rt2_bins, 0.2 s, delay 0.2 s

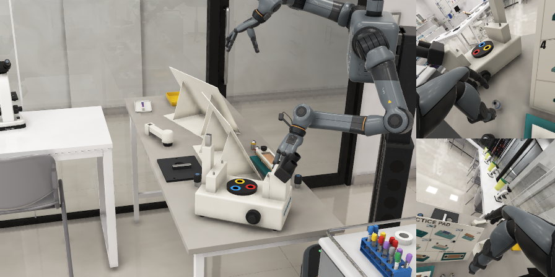R 563 68 493, 0 0 -100, 100 0 0, 96, tips 17 -13 122, 29 106 123, 6 107 125, -18 107 121. L 358 356 111, 13 -10 -99, -29 -95 6, 32, tips 16 -13 123, 26 -79 125, 6 -44 75, -13 -40 66. Base. Camera 279 2343 1059, 17 -90 -39, -98 -19 2

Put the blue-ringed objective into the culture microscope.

0 128 128 128 128 128 128 0 128 128 128 128 128 128 128 128 128 128 128 128 128 128 124 131 132 133 170 128 128 128 128 128 128 128 128 128 128 128 128 128 128 128
